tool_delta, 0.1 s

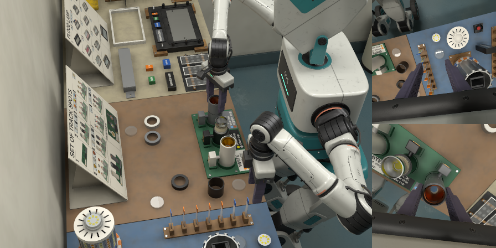R 106 1318 1308, 0 100 0, -58 0 81, 54. L 188 1156 812, 0 100 0, 9 0 -100, 55. Base. Camera 1422, 0 74 68, 100 0 0

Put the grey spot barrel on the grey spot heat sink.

R500500502500500559494 L500500500
